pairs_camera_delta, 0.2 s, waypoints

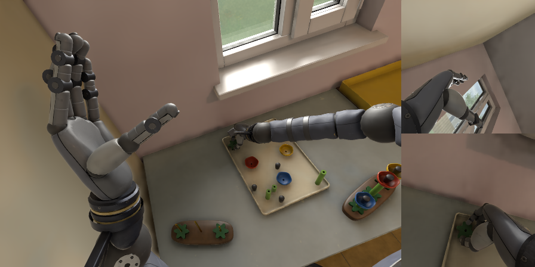R 143 40 949, -20 63 75, -13 -77 62, 18, tips 15 23 124, 15 69 125, 7 44 67, -10 41 60, -22 40 54. L -83 -53 224, 56 -78 -28, 83 55 10, 96, tips 15 12 123, 21 -106 124, 4 -106 125, -13 -107 122, -28 -104 102. Camera 811, -17 -60 -78

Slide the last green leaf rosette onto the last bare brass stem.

R: position x=+2 y=+3 z=+4 rotation rx=+0.0 ry=+0.3 rz=-0.1 grip=+4 thumb thumb_x=+0 thumb_y=-3 thumb_z=+0 index index_x=+0 index_y=+3 index_z=+0 middle middle_x=+0 middle_y=+0 middle_z=+0 ring ring_x=+0 ring_y=+0 ring_z=+0 little little_x=+0 little_y=+0 little_z=+0 | L: position x=+0 y=-1 z=+0
